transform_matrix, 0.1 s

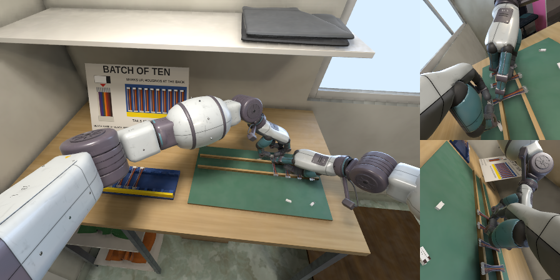R 652 -320 19, 45 -2 -89, 51 83 24, 0, tips 44 96 117, 40 137 149, 8 49 80. L 713 -243 19, -4 -5 -100, -8 100 -4, 4, tips 24 -40 133, 27 -73 135, 9 -56 79. Base. Head 0 46. Camera 200 0 631, 70 0 -71, 0 -100 0
right matrix: -0.735 0.508 0.450 0.652 0.561 0.827 -0.017 -0.320 -0.381 0.240 -0.893 0.019; gripper: 0.000; thumb: 0.044 0.096 0.117; index: 0.040 0.137 0.149; middle: 0.008 0.049 0.080
left matrix: -0.996 -0.084 -0.038 0.713 -0.082 0.996 -0.047 -0.243 0.042 -0.044 -0.998 0.019; gripper: 0.004; thumb: 0.024 -0.040 0.133; index: 0.027 -0.073 0.135; middle: 0.009 -0.056 0.079
base: 0.000 0.000 0.000
head: -0.001 0.798

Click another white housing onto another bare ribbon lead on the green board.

right matrix: -0.749 0.512 0.421 0.653 0.536 0.842 -0.070 -0.321 -0.390 0.173 -0.904 0.005; thumb: 0.045 0.096 0.118; index: 0.045 0.121 0.154
left matrix: -0.996 -0.085 -0.039 0.712 -0.083 0.995 -0.047 -0.242 0.043 -0.044 -0.998 0.018; gripper: 0.000; thumb: 0.025 -0.047 0.131; index: 0.028 -0.067 0.132
